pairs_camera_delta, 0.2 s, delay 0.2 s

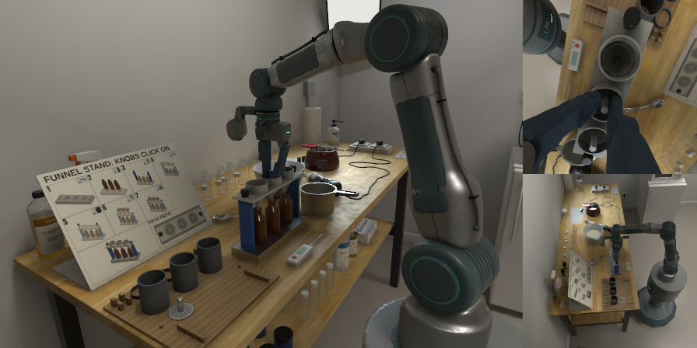R 20 0 967, 1 95 32, -83 -17 53, 17. Base. Camera 484, -4 -96 -29

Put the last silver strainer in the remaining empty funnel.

position x=+0 y=+1 z=+0 rotation rx=+0.1 ry=+0.0 rz=+0.1 grip=-1 | base forward=+0 left=+0 turn_left=+0.0
